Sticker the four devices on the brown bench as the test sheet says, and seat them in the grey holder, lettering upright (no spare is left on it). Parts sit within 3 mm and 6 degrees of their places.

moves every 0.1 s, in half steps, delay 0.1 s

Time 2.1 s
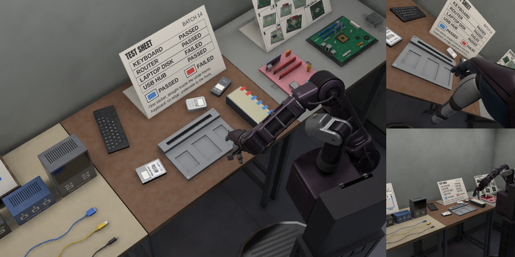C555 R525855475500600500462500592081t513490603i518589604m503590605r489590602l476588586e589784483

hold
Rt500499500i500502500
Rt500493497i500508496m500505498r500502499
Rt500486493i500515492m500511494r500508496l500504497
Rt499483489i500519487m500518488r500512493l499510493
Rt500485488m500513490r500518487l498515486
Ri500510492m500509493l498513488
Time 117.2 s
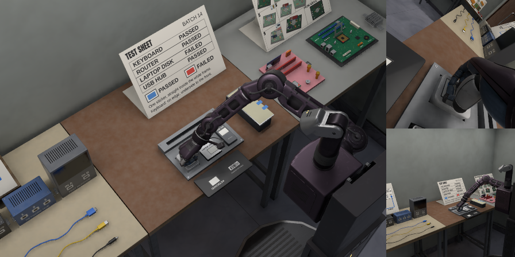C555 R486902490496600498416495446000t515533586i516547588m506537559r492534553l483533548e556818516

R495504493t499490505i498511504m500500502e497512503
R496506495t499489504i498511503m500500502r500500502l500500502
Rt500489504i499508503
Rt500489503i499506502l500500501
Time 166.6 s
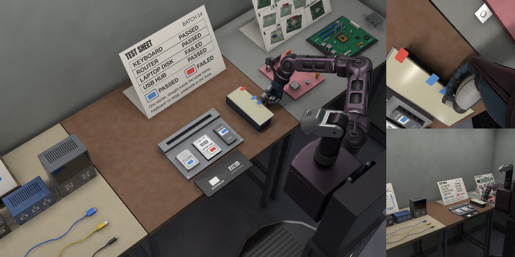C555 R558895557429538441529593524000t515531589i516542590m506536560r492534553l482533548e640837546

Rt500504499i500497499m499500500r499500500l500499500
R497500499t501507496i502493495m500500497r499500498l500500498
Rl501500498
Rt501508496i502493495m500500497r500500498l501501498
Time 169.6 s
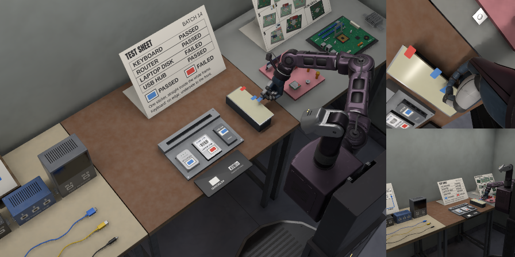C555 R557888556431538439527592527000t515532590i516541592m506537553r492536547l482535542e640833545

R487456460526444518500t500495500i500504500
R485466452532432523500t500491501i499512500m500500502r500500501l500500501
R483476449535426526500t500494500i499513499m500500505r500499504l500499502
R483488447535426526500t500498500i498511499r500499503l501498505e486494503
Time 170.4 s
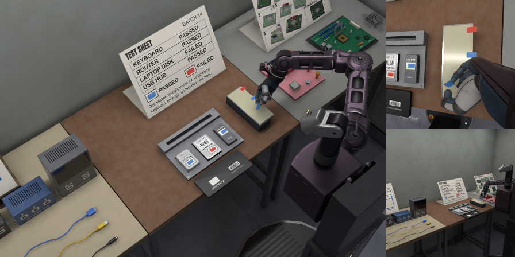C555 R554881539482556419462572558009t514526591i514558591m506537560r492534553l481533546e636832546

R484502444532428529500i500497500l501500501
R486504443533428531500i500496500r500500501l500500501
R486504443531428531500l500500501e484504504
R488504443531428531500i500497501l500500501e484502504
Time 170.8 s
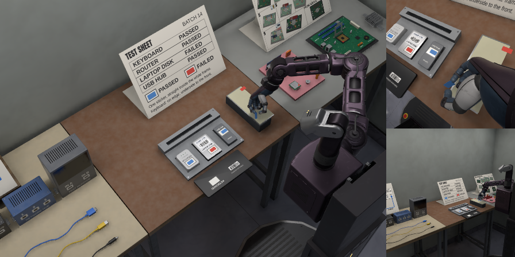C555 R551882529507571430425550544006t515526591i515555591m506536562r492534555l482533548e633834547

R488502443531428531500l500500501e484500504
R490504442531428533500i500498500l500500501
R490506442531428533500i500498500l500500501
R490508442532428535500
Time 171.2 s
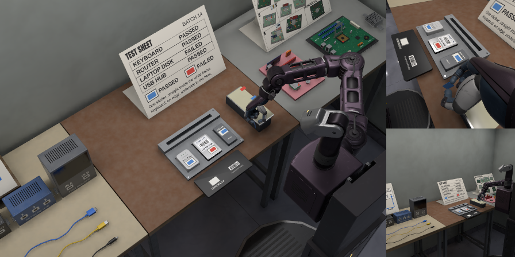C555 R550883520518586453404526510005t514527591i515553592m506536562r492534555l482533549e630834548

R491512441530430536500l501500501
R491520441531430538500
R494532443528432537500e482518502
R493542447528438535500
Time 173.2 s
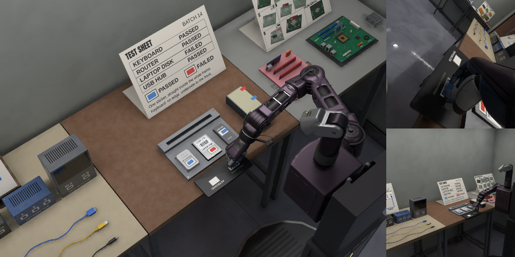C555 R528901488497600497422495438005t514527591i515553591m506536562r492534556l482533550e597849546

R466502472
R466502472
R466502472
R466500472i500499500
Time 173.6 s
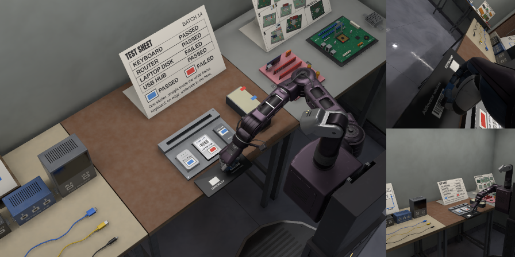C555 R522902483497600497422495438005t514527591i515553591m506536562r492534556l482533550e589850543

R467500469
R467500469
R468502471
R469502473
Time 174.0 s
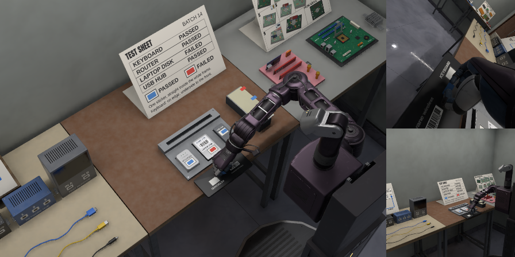C555 R516902478497600497422495438005t514527591i515552591m506536562r492534556l482533550e582851539

R472502476
R481500483i499500501
hold
Ri499501500
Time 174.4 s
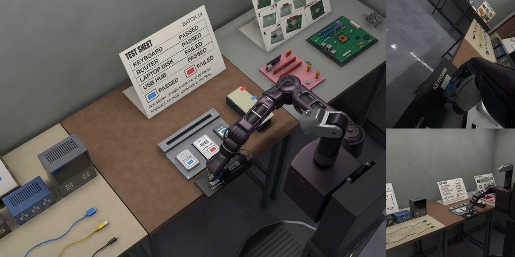C555 R511902474497600497422495438005t514527591i515552592m506536562r492534556l482533550e578852537

hold
hold
hold
hold
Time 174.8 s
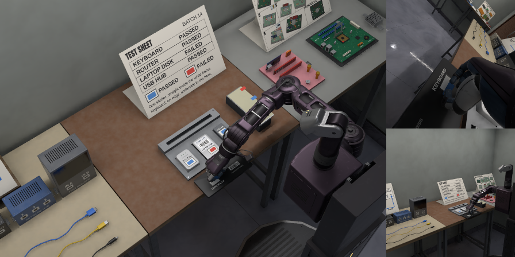C555 R511902474496600497422495438005t514527591i515553592m506536562r492534556l482533550e578852537

R503500497502484499500
R504500494502470499500i500499500
R502498495501472502500
hold
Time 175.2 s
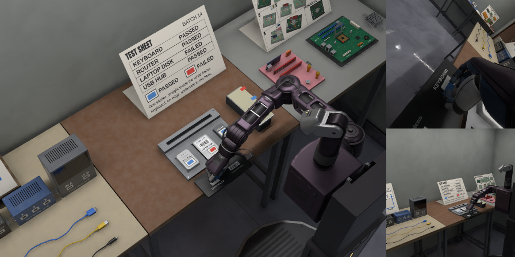C555 R511902474497600497430496429005t514527591i515553592m506536562r492534556l482533550e577850537

R497500492500498500500
R493500488
R489500483
R490500484
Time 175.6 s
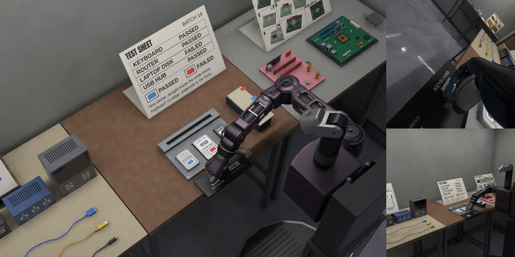C555 R511902472497600497432496427005t514526591i515552592m506536562r492534556l482533550e575851536

R494500489
R498500494500502500500
R498500501500512500500
R498500501500524500500e503496503
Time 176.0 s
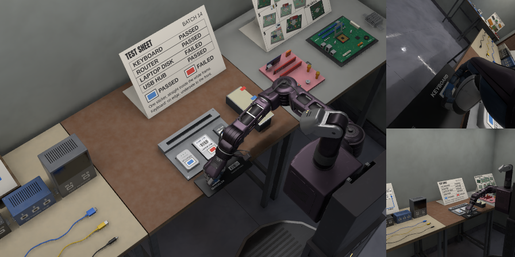C555 R509902471497600497431496428005t514526591i515552592m506536562r492534556l482533550e574851535

R496500501500532500500
R496498501500532500500
R496498501500522500500
hold
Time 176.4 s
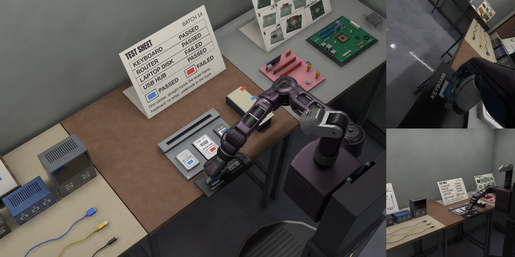C555 R509902472496600498419496442005t514526591i515552592m506536562r492534556l482533550e575851535

R499500498i500500499
hold
hold
hold
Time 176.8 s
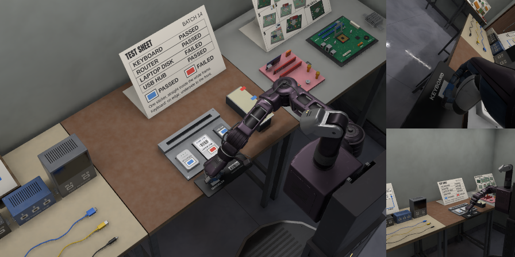C555 R509902472496600498417496444005t514527591i515552591m506536562r492534556l482533550e575852535

hold
R501500497
Ri499501501
R502500499
R502500499
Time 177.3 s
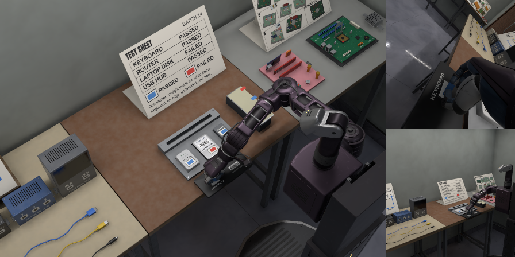C555 R509902472496600498417496444005t514527591i515553592m506536562r492534556l482533550e575852535

hold
hold
R499500498501506502500i500499500
R497500499501510502500
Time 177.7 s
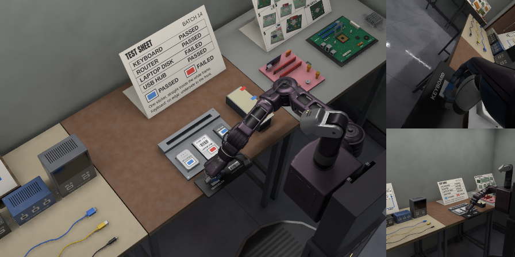C555 R509902472496600498417495444005t514527591i515553592m506536562r492534556l482533550e575852535

R497504497
R496508495502504499500
R496510495
R497510497
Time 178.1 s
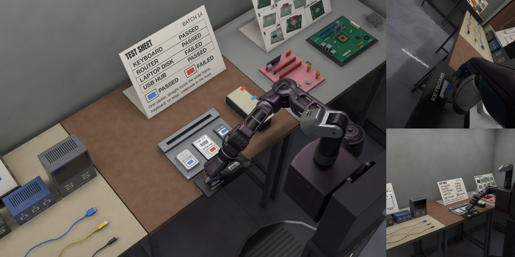C555 R508903471496600499415496448005t514526591i515552592m506536562r492534556l482533550e574853534

hold
hold
hold
R499504498i500499499
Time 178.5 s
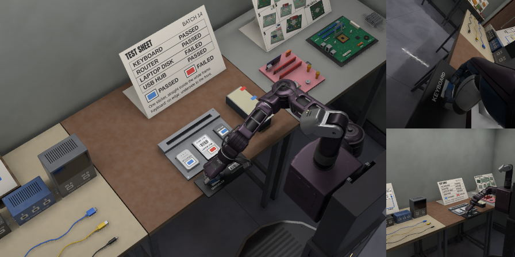C555 R508904471496600499415496448005t514527590i515553592m506536562r492534556l482533550e574854534

R499508498498500501500
R499512498
R499512498
hold
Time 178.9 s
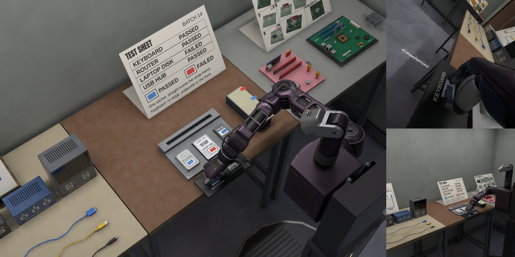C555 R508905471495600498415495448005t514527589i515552591m506536562r492534556l482533550e574855534

Rt501499502
R497510499499500498500t501500501i500499500
Rt501503500i501497499m500500498r500500498l500500499
Rt501505499i501495498m500500497l500500498
Rr500500497
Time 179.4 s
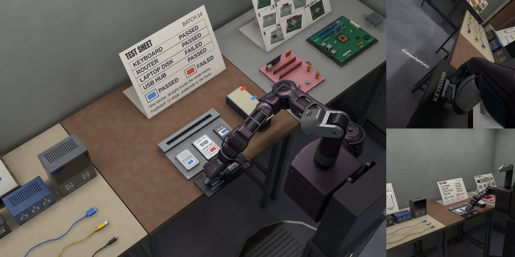C555 R508905471496600497415495448003t514528589i515550590m506536561r492534555l482533549e574855534

R497508497t501502500i500498499r500500499
R496506495t500497502i499504501m500500501l500500501
R494506496t499491504i498509503m500500502r500500502
R492506495i498510503
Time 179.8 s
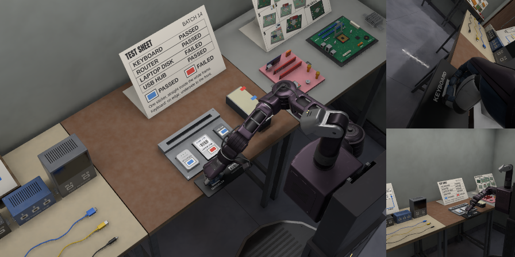C555 R508905471496600497415495448000t515530587i516549589m506536560r492534553l482533548e574855534

Rt500491504i499509502m500500502l500500501
Rt500491503i499507502r500500501
Rt500491503i499505502
Rt500491504i499504502
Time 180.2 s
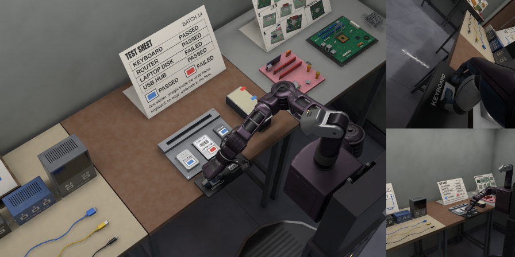C555 R507905470496600497415495448009t514525588i515557591m506536562r492534555l482533550e573855533

R500504500t500492504
R500494500t500497502i500500501
R500482500t501502500i501495499m500500498r500500498l500500499
R500468500t501507498i502491496m500500497l500500498
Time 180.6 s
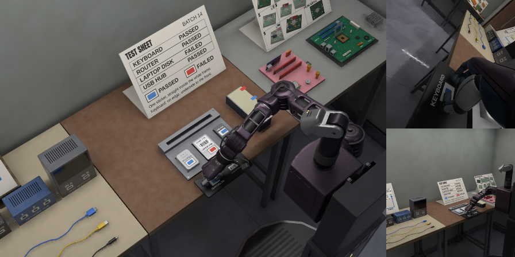C555 R507904470496600498415496448015t514520591i514559592m506536562r492534555l482533550e573854533

R501464497t501509497i502491496r500500497l501500498
Rt499499501i499503501m500500502r500500501l500500501
hold
Rt499494502
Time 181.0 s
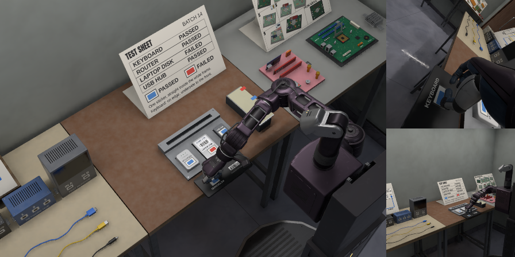C555 R507899470496600498415495448006t515526589i515553590m506536561r492533554l482533549e573851534

Rr500500501
R502500499t500493500i499506500
R508500505502496499500t499488502i498514502
R516500513501494497500t499489502
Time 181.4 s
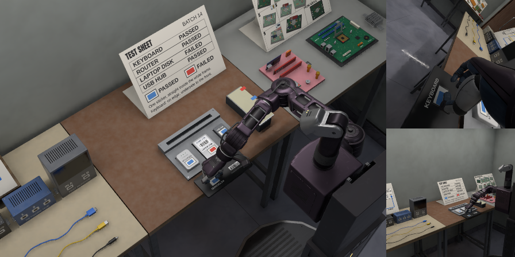C555 R507899471496600498415495448017t514519591i514560591m506536562r492533555l482533550e573851534

R521500518501492497500t499491501
R522500520501490497500i500503500
R522500520503490497500e518482515
R522500520503490497500t500499500e518478515
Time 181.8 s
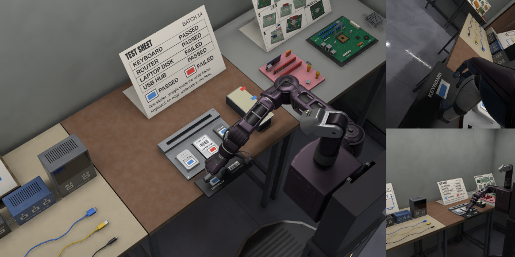C555 R511899474497600498418497443033t513508592i512571593m506536562r492533555l482533550e577849537

R523500517503490497500e517484513
R521502516501490497500
R512500510501494497500
hold
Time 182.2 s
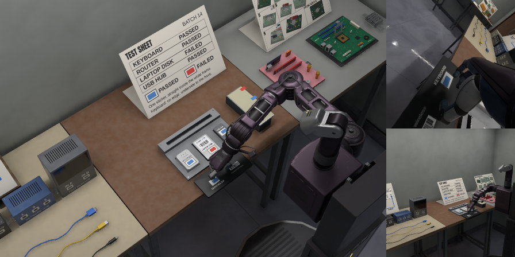C555 R515899478499600500422499438033t513508592i513571593m506536562r492533555l482533550e580847539

hold
hold
hold
R503500501502500499500t500497504i500505506
R505498502503500497500t500493510i500512512
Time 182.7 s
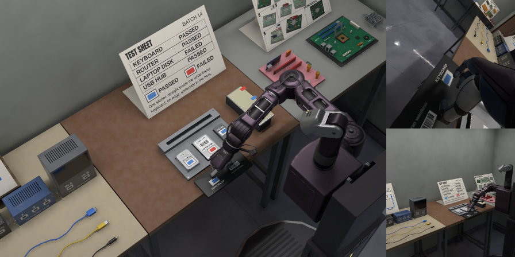C555 R515899478500600500422500437033t513508592i513571593m506536562r492533555l482533550e580847539

R508498504t500486511i500515510
R508498504503500497500t501485507
R508498504503500497500i501505500
R508498504503500497500t500495500
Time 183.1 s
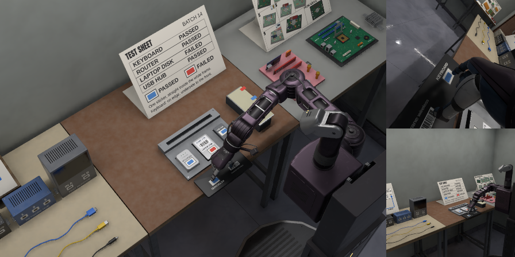C555 R517899479502600502422502438056t513493604i512588604m506536562r492533555l482533550e581845540

R508498504503500497500
R506498504503500497500t499499500
R506498504502500495500
R506498504
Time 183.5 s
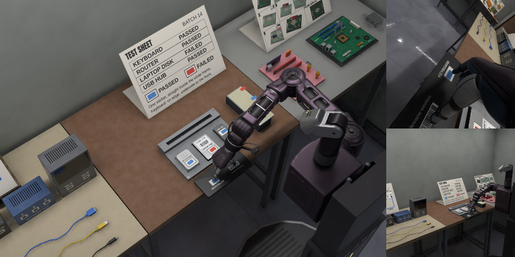C555 R518899480504600503422505438060t513489603i513589604m506536562r492533555l482533550e581844540

R504500501501500497500
R502500499
hold
hold
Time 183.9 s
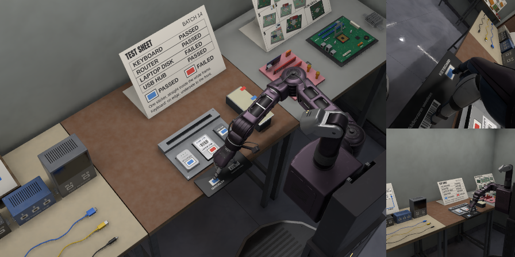C555 R519898481506600504422507438060t513489603i513589604m506536562r492533555l482533550e581844540

hold
R502504495
R504510492
R504512492
R502508495
R501504497
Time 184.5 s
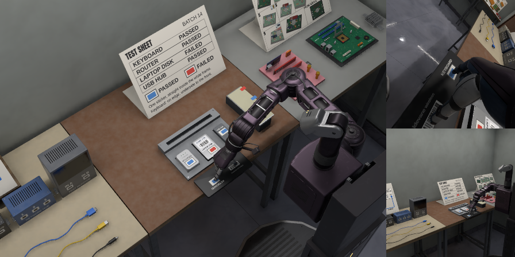C555 R519900480505600504422507438060t513489603i513589604m506536562r492533555l482533550e581845540

hold
R499500498
R497500497
R496500495
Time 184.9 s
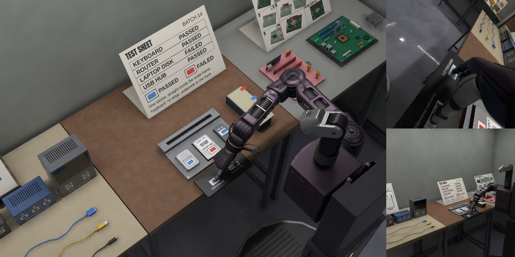C555 R519900480505600504422507438060t513489603i513589604m506536562r492533555l482533550e581845540

R496500495
R496500495
R496500495
hold
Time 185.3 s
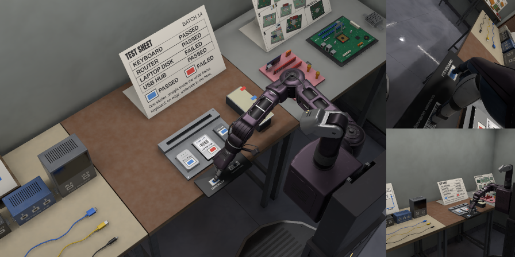C555 R519900479505600504422507438060t513489603i513589604m506536562r492533555l482533550e580845539

Ri499501500
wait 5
R499502498
hold
R499504498
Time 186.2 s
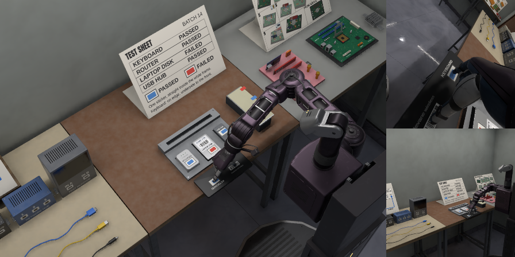C555 R518901479505600504422507438061t513489603i512589604m506536562r492533555l482533550e580846539

Ri501500500
R499502496
R496502495i501499500
hold
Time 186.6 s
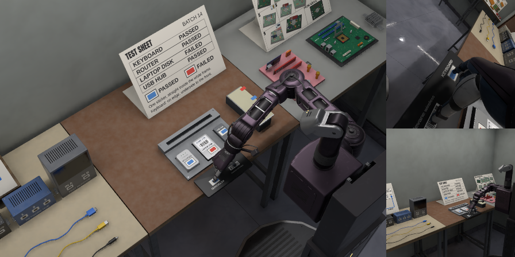C555 R518901479505600504422506438061t513489603i513589603m506536562r492533555l482533550e580846539

R496502495
R496502495
hold
hold
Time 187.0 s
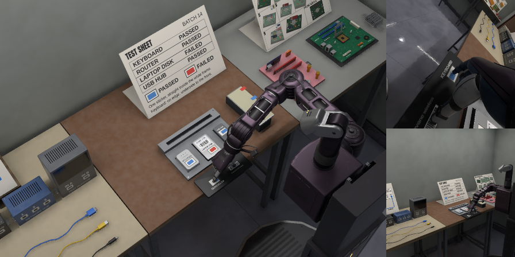C555 R518901479505600504422506438060t513489603i513588604m506536562r492533555l482533550e579846539

hold
Ri500499500
Ri500498501
Ri500496501
Ri501495502
Ri501494502
Ri501494502
Ri501493502
hold
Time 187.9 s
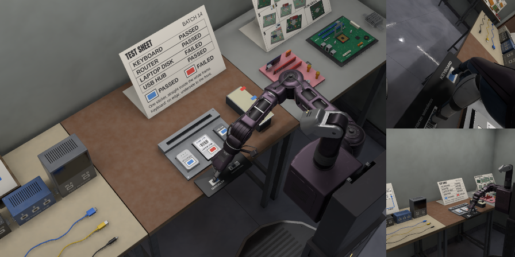C555 R517901478505600503422506438058t513489603i513585605m506536562r492533555l482533550e579846539

Ri501493501
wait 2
Ri500493502
Ri500492502
hold
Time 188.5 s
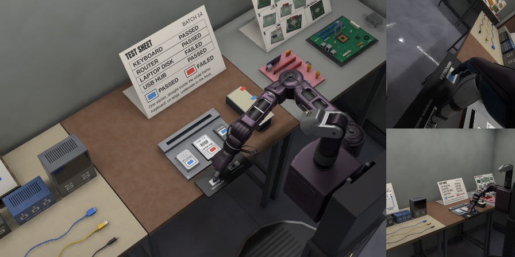C555 R517901478505600503422506438058t513489603i513584605m506536562r492533555l482533550e579846539

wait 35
Ri501492502
hold
hold
R502484499i501493501
R502464499
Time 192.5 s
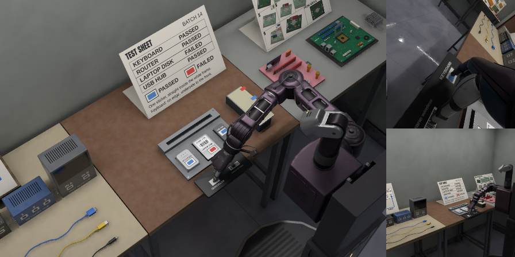C555 R518900478505600503422506438056t513489603i513580606m506536562r492533555l482533550e579846539

R504434494i500499500
R507418489502500499500i499510498
R509416488i499512497
R507430489i499510498
